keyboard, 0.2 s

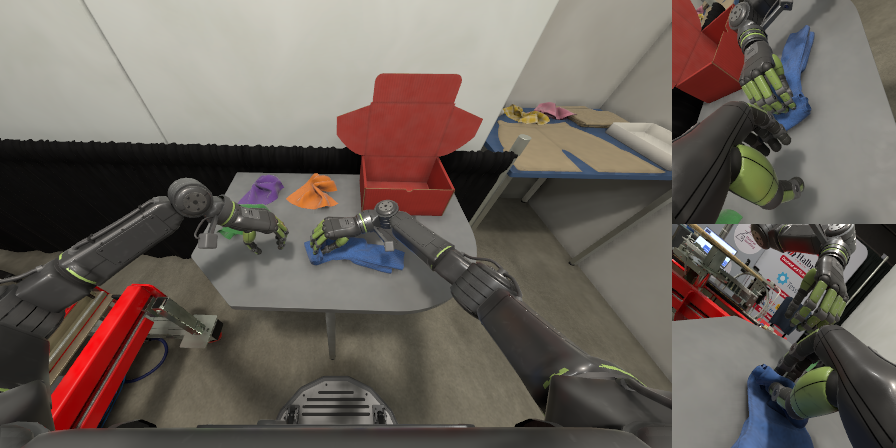R -47 546 385, -59 80 -13, -78 -60 -17, 4, tips 18 40 123, 21 60 126, 4 58 125, -13 55 121, -27 56 109. L -176 482 350, 0 100 0, -93 0 -37, 40, tips 15 -19 124, 21 -75 125, 4 -74 125, -13 -75 122, -28 -77 109. Base. Head 0 48. Camera 1361, 0 74 67, 100 0 0

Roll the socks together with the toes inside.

R> d2 r1 w1 i1 l4 z14 thumb -1 -8 1 index 0 5 1 middle 0 5 0 ring 0 4 0 little 0 4 0
